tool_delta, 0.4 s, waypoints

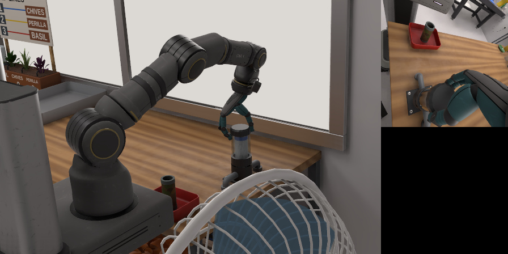R 99 603 1530, 33 94 -4, -94 33 12, 50, tips 12 8 104, 18 71 105, 3 71 105. Base. Camera 1528, -2 35 93, 100 7 0

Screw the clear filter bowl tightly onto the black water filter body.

R499501500500544626485t503531493i499480497m500490499 B500500500
